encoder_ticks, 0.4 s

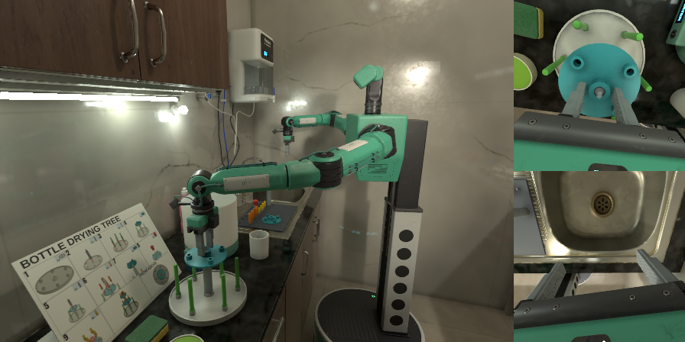R joints 125 79 -122 114 -83 89 -146, 477 -449 289, 0 0 -100, -1 -100 0, 110. L joints 79 56 -80 45 85 -86 -22, 671 661 179, 0 0 -100, -19 -98 0, 42. Torso joints 756. Base. Camera 381 1402 609, 16 -96 -23, -99 -16 -2
3466,2946,660,3350,1100,3061,391,110,2948,2681,1140,2556,3015,1066,1794,42,756,0,0,2048

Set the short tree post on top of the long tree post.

3466,2946,660,3350,1100,3061,391,110,2959,2742,1159,2751,3008,1022,1926,45,756,0,0,2048
